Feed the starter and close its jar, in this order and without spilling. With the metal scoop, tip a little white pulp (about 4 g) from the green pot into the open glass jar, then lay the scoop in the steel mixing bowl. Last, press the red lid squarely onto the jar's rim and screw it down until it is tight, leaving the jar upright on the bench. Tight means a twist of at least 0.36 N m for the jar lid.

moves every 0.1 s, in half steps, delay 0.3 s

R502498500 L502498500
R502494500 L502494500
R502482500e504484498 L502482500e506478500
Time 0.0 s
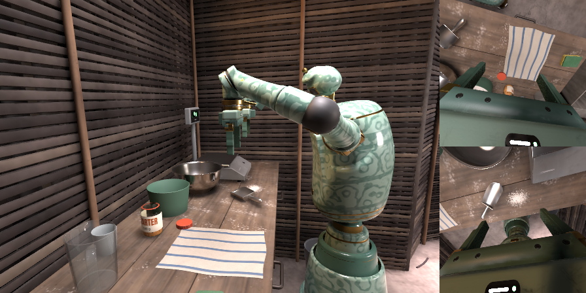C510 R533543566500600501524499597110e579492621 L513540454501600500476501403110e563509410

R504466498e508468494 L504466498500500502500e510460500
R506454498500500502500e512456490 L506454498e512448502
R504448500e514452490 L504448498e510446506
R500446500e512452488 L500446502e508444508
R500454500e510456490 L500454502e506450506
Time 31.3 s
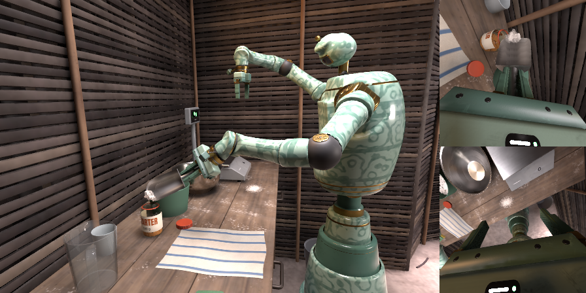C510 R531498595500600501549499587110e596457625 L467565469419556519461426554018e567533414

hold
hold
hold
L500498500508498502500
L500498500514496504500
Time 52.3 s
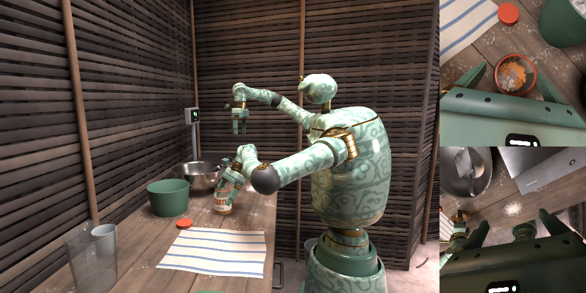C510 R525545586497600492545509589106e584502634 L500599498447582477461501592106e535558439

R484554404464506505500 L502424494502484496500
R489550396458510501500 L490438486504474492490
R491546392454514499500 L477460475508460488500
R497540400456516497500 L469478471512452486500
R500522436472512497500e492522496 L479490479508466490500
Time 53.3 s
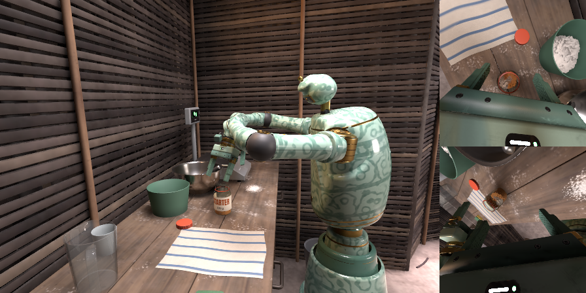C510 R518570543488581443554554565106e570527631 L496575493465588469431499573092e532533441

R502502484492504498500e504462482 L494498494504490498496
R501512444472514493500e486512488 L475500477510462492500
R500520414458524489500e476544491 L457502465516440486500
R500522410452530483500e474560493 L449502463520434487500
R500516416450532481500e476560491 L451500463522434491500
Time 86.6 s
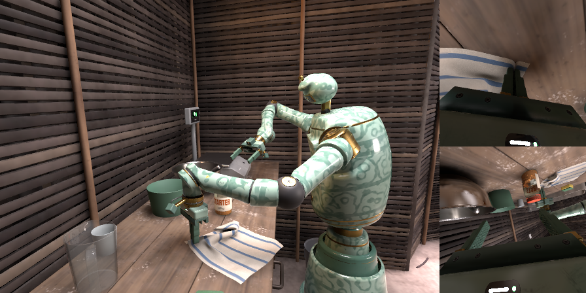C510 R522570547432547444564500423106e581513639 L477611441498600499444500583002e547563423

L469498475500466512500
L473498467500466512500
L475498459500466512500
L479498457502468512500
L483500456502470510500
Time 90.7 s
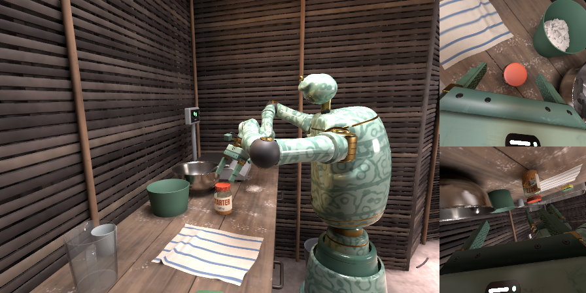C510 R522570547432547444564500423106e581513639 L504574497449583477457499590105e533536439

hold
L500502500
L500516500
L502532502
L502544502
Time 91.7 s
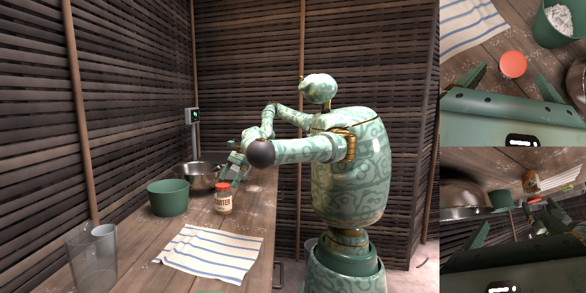C510 R522570547432547444564500423106e581513639 L506584501448582477460501592105e532540442

L482532492
L482528492
L486522494
L490516496
hold
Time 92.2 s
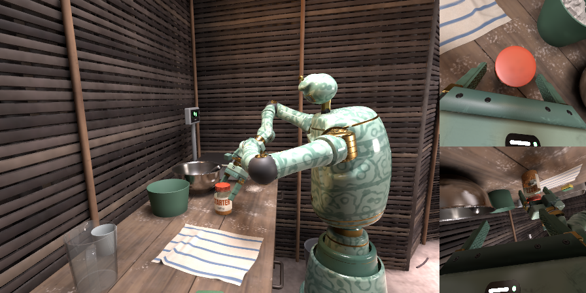C510 R522570547432547444564500423106e581513639 L502596499448582477460501592105e533552441

hold
L502498500500500502460
L502498500500500500460
L502500500500500500460
L500500500500500500460
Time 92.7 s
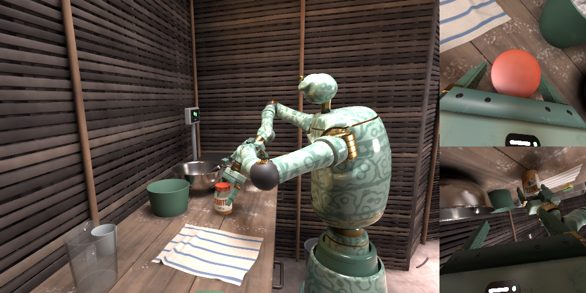C510 R522570547432547444564500423106e581513639 L500599498448582477460501592105e534555440

L500500500500500500490
L500500500500500500490
L500500500500500500490
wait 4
L498488498
L492476496
L482462488
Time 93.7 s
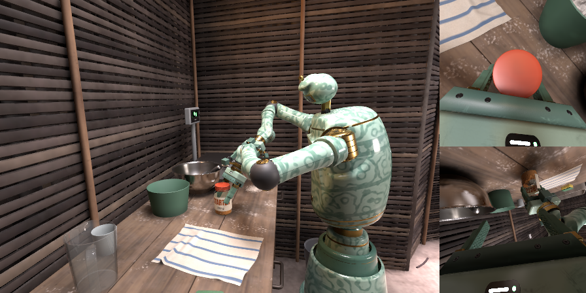C510 R522570547432547444564500423106e581513639 L500599498448582477460501592070e534555440

L473456477
L457460461
L441468448
L432478438
L428484432
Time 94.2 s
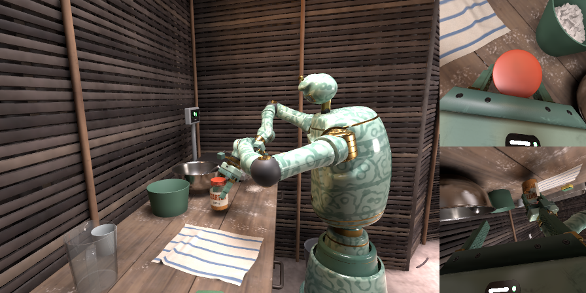C510 R522570547432547444564500423106e581513639 L495592494448582477460501592070e535552437

L422490434
L418494440
L411500450
L407502460
L405504466
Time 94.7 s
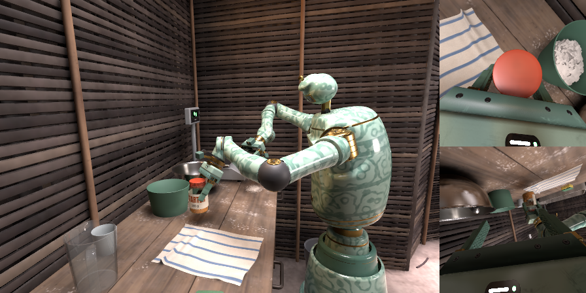C510 R522570547432547444564500423106e581513639 L475588477449583477460501592070e539552429

L407506468
L417512472500502504500
L429518474
L448522481
L468524487
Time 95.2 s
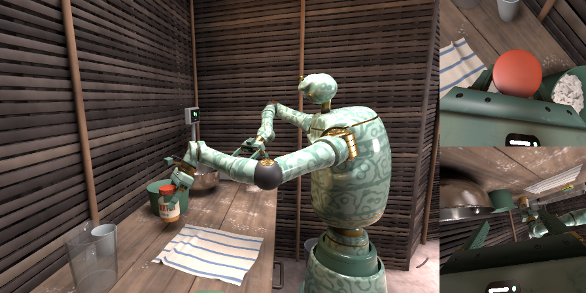C510 R522570547432547444564500423106e581513639 L449590465449583477460501592070e536554436

L484524494
L494518498
L500508502
hold
L502498500
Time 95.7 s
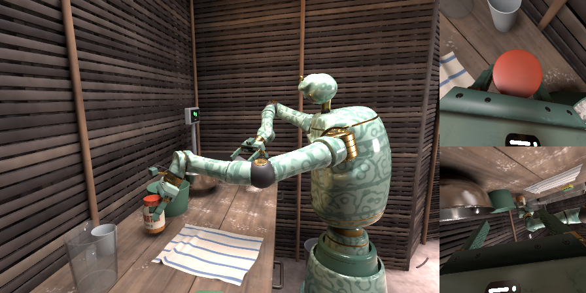C510 R522570547432547444564500423106e581513639 L438597461448582477460500592070e532555444

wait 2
L502500500
L502504500
L502508500
L502508502
L502508502
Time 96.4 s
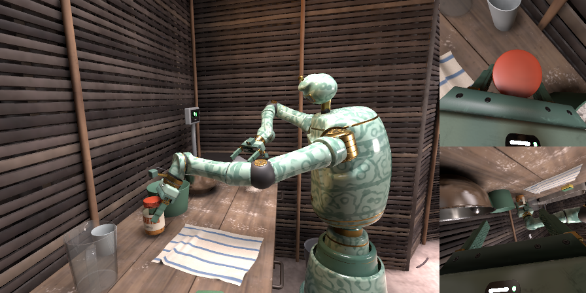C510 R522570547432547444564500423106e581513639 L438598461448582477460500592070e532556445

L502498500
hold
hold
hold
hold
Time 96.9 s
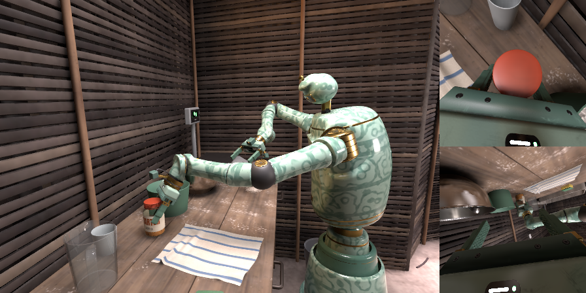C510 R522570547432547444564500423106e581513639 L438599461447582477460500592070e533557445

hold
L500498500500500500536
hold
hold
hold
L504494502
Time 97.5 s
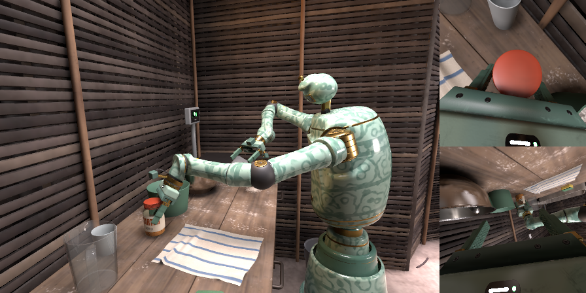C510 R522570547432547444564500423106e581513639 L438599461448582477460500592091e532556445

L514476504
L524456509
L532436513
L540422517
L546412519
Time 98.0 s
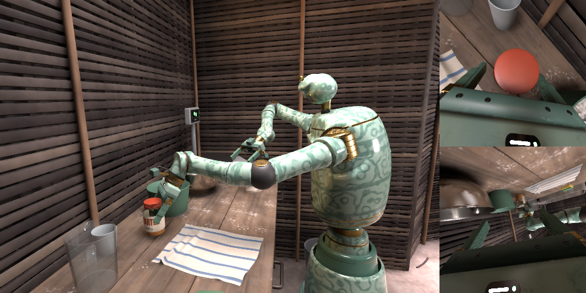C510 R522570547432547444564500423106e581513639 L440596462448582477460500592106e533556444

L548410519
L544412519
L542420517
L536434515
L526450511
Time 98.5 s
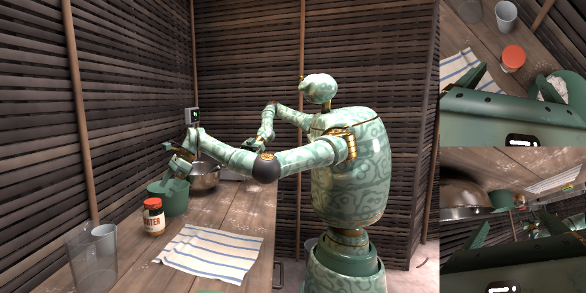C510 R522570547432547444564500423106e581513639 L451574467447582477461500592106e534549437

L514472504
hold
hold
hold
hold
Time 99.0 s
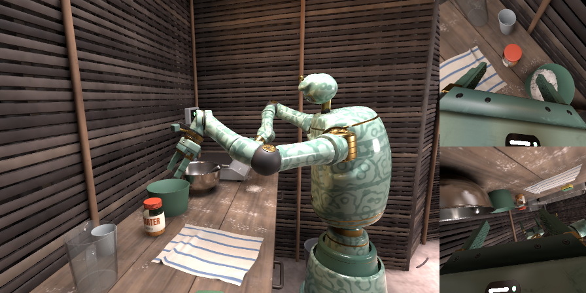C510 R522570547432547444564500423106e581513640 L458561469447582477461500592106e534543436

hold
hold
hold
hold
hold
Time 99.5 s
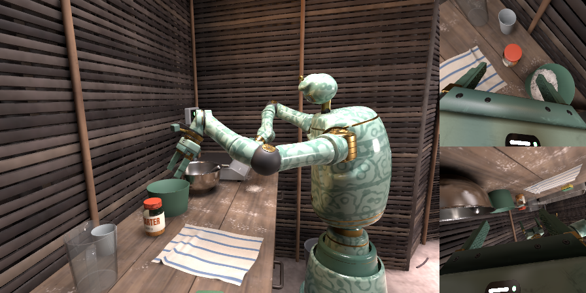C510 R522570547432547444564500423106e581513639 L458561469448582477460500592106e534543436

hold
hold
hold
hold
hold
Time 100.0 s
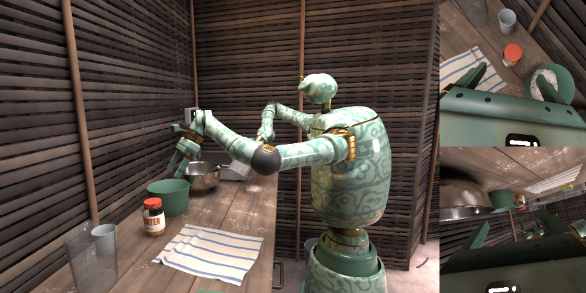C510 R522570547432547444564500423106e581513639 L457561469448582477460500592106e534543436

done
